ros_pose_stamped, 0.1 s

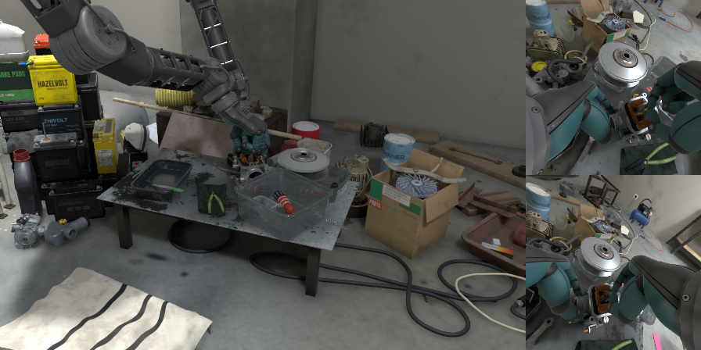R 487 9 101, 1 0 -100, 94 -35 1, 0, tips 18 38 107, 19 53 108, 6 44 68, -10 41 60. L 478 63 58, -28 -70 -66, -89 -8 46, 18, tips 15 -23 124, 15 -68 125, 6 -44 68, -10 -41 61. Base. Camera 460 -1126 639, 4 89 -46, 100 -4 2
right_pose: {position: {x: 0.4868, y: 0.0090, z: 0.1005}, orientation: {x: 0.821, y: 0.570, z: 0.004, w: 0.004}}
right_gripper: {position: 0.0000}
right_thumb: {thumb_x: 0.0176, thumb_y: 0.0378, thumb_z: 0.1065}
right_index: {index_x: 0.0191, index_y: 0.0529, index_z: 0.1083}
right_middle: {middle_x: 0.0065, middle_y: 0.0437, middle_z: 0.0676}
right_ring: {ring_x: -0.0102, ring_y: 0.0408, ring_z: 0.0598}
left_pose: {position: {x: 0.4781, y: 0.0631, z: 0.0583}, orientation: {x: 0.726, y: -0.551, z: 0.108, w: 0.397}}
left_gripper: {position: 0.0178}
left_thumb: {thumb_x: 0.0155, thumb_y: -0.0233, thumb_z: 0.1241}
left_index: {index_x: 0.0154, index_y: -0.0681, index_z: 0.1248}
left_middle: {middle_x: 0.0061, middle_y: -0.0441, middle_z: 0.0685}
left_ring: {ring_x: -0.0099, ring_y: -0.0414, ring_z: 0.0610}
base: {forward: 0.0000, left: 0.0000, turn_left: 0.000}

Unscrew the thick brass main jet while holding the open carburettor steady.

right_pose: {position: {x: 0.4823, y: 0.0114, z: 0.0946}, orientation: {x: 0.821, y: 0.571, z: 0.002, w: 0.003}}
right_gripper: {position: 0.0001}
right_thumb: {thumb_x: 0.0200, thumb_y: 0.0566, thumb_z: 0.0938}
right_index: {index_x: 0.0227, index_y: 0.0347, index_z: 0.0954}
right_middle: {middle_x: 0.0065, middle_y: 0.0437, middle_z: 0.0646}
right_ring: {ring_x: -0.0102, ring_y: 0.0418, ring_z: 0.0568}
left_pose: {position: {x: 0.4770, y: 0.0647, z: 0.0578}, orientation: {x: 0.726, y: -0.551, z: 0.109, w: 0.396}}
left_gripper: {position: 0.0028}
left_thumb: {thumb_x: 0.0144, thumb_y: -0.0277, thumb_z: 0.1233}
left_index: {index_x: 0.0161, index_y: -0.0647, index_z: 0.1240}
left_middle: {middle_x: 0.0061, middle_y: -0.0442, middle_z: 0.0685}
left_ring: {ring_x: -0.0099, ring_y: -0.0414, ring_z: 0.0609}
base: {forward: 0.0000, left: 0.0001, turn_left: 0.000}
